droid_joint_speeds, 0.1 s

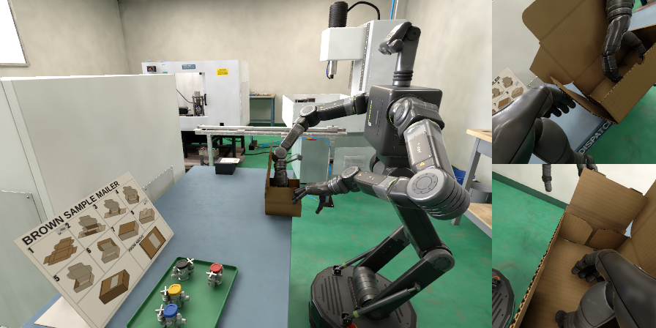R joints 74 20 -115 73 136 -36 -58, 408 2 819, -26 7 -96, 12 99 4, 64, tips 17 11 125, 21 90 126, 4 90 125, -12 89 121, -27 93 108. L joints 15 69 -65 136 -17 -50 78, 325 196 894, 31 -9 -95, -90 29 -33, 78, tips 15 0 124, 21 -94 126, 4 -93 125, -13 -94 122, -27 -94 107. Torso joints 378. Base. Camera 385 1133 1409, 18 -92 -34, -98 -19 -2

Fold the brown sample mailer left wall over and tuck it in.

[0.00, 0.00, 0.00, 0.00, 0.00, 0.00, 0.00, 0.26, 0.000, 0.000, 0.000, 0.000, 0.000, 0.000, 0.000, 0.000, 0.000, 0.000, 0.000, 0.000, 0.000, 0.000, 0.000, 0.88, -0.12, -0.11, -0.01, 1.73, -0.12, -1.16, 0.21, -0.004, -0.025, 0.005, -0.002, 0.010, -0.004, -0.008, 0.011, 0.002, 0.000, 0.011, 0.000, 0.000, 0.000, 0.000, 0.000, 0.000, 0.000, 0.00]
